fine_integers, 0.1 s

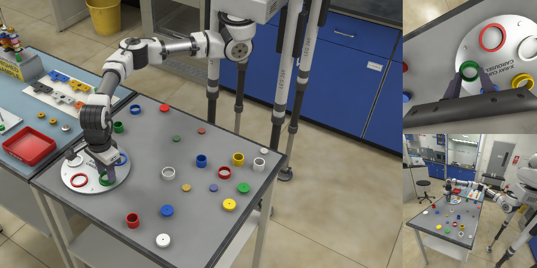R 850 -94 38, 1 0 -100, -18 -98 0, 39. Base. Camera 1393 579 972, -62 -39 -69, -53 85 0
85021,-9372,3765,31250,-2863,116,3891,0,0,0

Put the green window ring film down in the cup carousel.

85022,-9372,3514,31254,-2862,114,3501,-3,16,1
